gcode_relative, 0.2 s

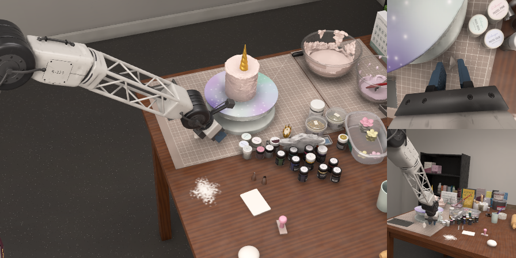R 946 169 31, 51 15 -85, 28 -96 0, 27. Camera 478 -1141 1405, 20 69 -70, 96 -29 -1

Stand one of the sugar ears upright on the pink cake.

G91 G1 X4.3 Y1.6 Z-3.3
